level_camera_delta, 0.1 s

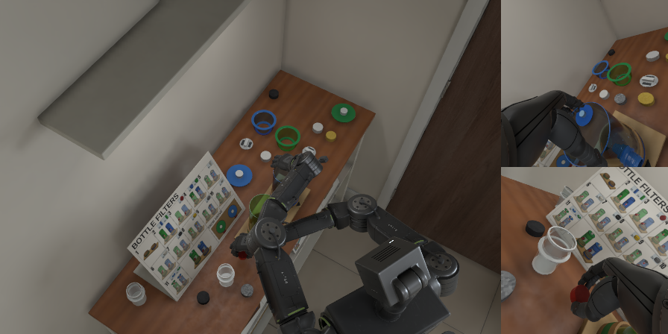R -21 1647 673, 0 100 0, -96 0 29, 26, tips 13 20 104, 20 58 106, 5 58 105, -8 34 51, -18 33 46. L 137 1511 923, 0 100 0, 60 0 -80, 81, tips 11 9 104, 18 -90 104, 3 -89 104, -11 -86 102, -24 -85 87. Base. Camera 1704, 0 85 53, 100 0 0

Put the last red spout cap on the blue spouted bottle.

R501488500500500500485t501511497i499495499m500494498r500500499l500501499 L500501500500499500490t500484503i499510503m500504501r501503500l500500500 B500500500
